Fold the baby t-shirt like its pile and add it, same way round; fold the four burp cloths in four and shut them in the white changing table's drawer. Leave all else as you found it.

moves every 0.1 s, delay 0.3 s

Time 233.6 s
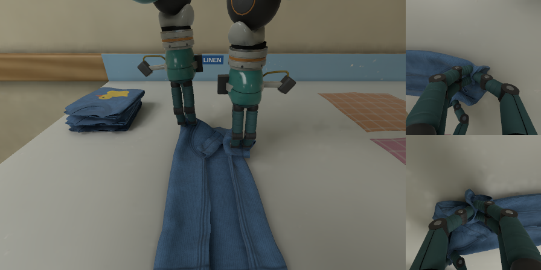C534 R517555328500600500500500400000t500493643i512508645m488508645e563453288 L491550343508599493501507600000t500508643i512491645m488491645e444473289 E500534

R492501501500500502500
R492502501500500502500t500509496m500493497
R494502500500500502500
R496503499500500502500
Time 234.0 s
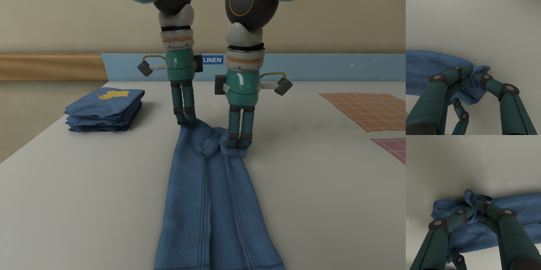C534 R514555328498600500500500400000t500493643i512507645m488508645e563454288 L491550343508599493501507600000t500508643i512491645m488491645e444473289 E500534

R498503500
R498504500
R498504500
Rt500506497i500496498m500495498
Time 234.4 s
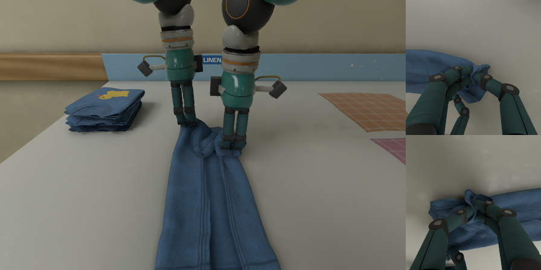C534 R512556328495600500500500400000t500493644i512507645m488508645e563455289 L491550343508599493501507600000t500508643i512491645m488491645e444473289 E500534

Rt500499500i500502500m500501500
Rt500493502i500506501m500506501
Rt500492502i500507501m500507501
Rt500492502i500507501
